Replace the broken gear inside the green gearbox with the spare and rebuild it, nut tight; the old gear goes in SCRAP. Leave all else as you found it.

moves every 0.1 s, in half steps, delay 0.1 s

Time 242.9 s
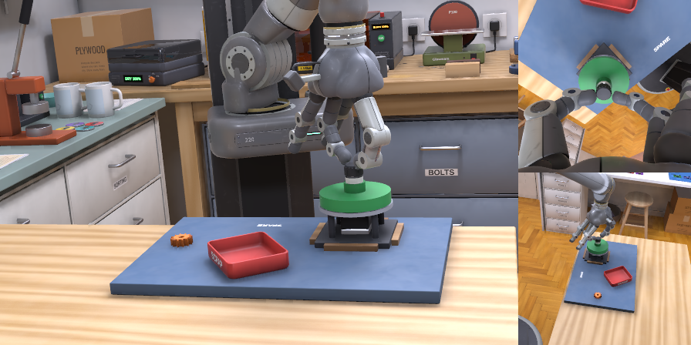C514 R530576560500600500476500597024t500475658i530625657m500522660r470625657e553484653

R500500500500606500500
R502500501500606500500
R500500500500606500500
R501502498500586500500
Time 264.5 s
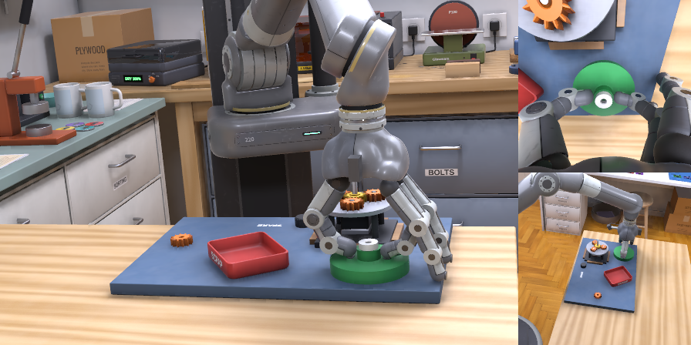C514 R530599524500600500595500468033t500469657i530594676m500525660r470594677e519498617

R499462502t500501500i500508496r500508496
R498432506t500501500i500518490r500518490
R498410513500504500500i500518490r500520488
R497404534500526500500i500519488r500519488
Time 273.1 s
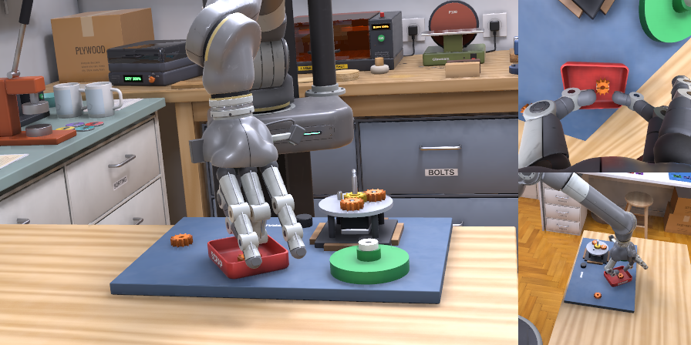C514 R489592538503599490533490406025t500474658i530618663m500522660r470617663e506479631

R457452546502516501500i500507495r500507494
R439474567504532501500
R431494575507556500500i500501499
R432510577510576499500r500501499
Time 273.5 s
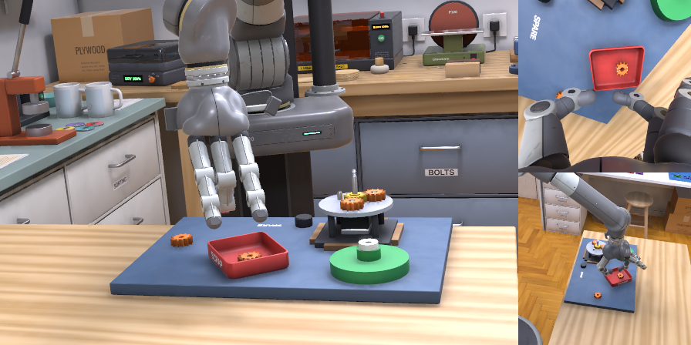C514 R477585551501600492509492401025t500475658i530623658m500522660r470624657e504471640

R434524574510584499500
R438536569510582499500i500502498
R456538548508564498500
R475536527507542497500
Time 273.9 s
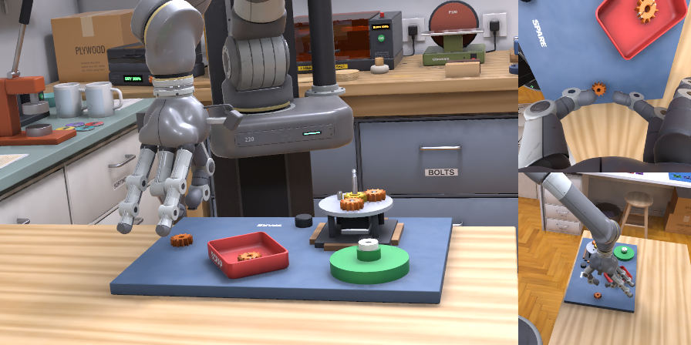C514 R464592565500600498452498412025t500475658i530623659m500522660r470624657e505471640

R491522511504522501500
R498506503502506501500
hold
R500500500
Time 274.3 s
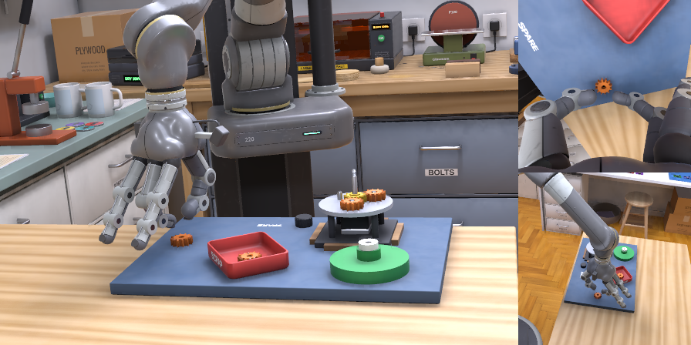C514 R463594567500600500444500417025t500475658i530623659m500522660r470624657e505472639

Rt500496500m500504500
R500510500t500495500m500506500
R499520502
R499524502500498500500e506510487
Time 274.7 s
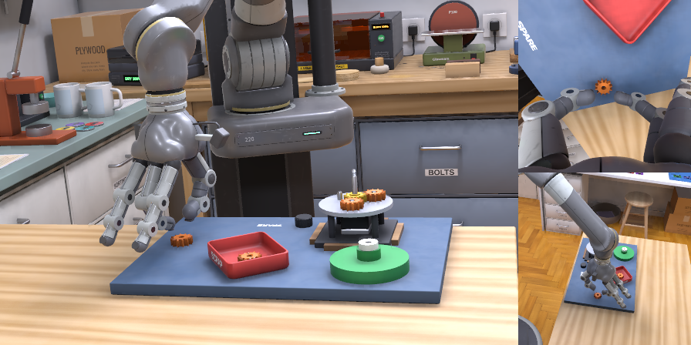C514 R463597567500600500444500417033t500471658i530623659m500527660r470624657e505473638

R500522500
R500518500
R499514502
R500508500
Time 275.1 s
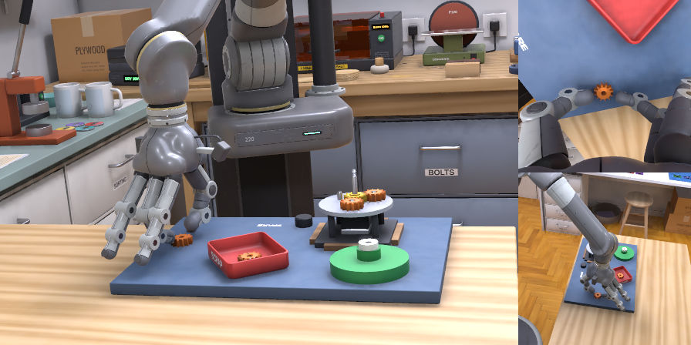C514 R462600567500600500445500417035t500470658i530623659m500528660r470624657e506475636

hold
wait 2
Rt500506500i500502498m500495500
hold
Rt500506500m500495500
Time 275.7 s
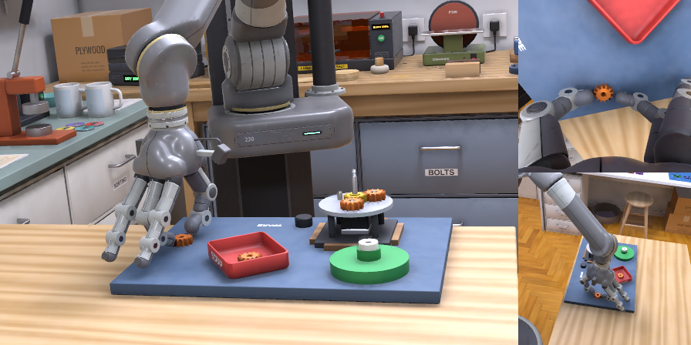C514 R463601567500600500445500417031t500472658i530622659m500526660r470624657e506475635

Rm500495500
Rt500497500m500499499
Rt500499499i500502498m500496498r500499501
Rt500501498i500499501m500494497r500494505
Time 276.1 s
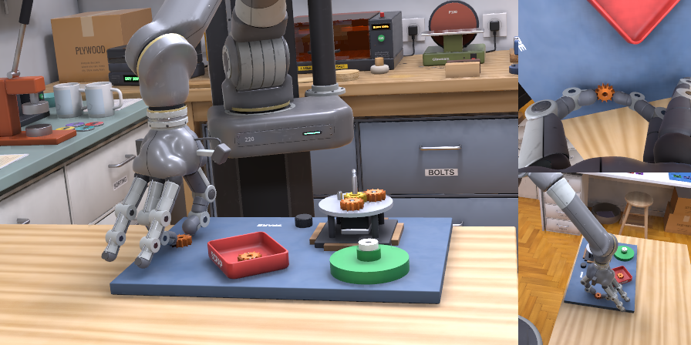C514 R463601567500600500445500417026t500475658i530622659m500524661r470624657e506475635

Rt500505498i500494505m500492497r500493506
Ri500492507r500492506
Ri500491507m500492497r500492506
R500494500i500492506r500492506
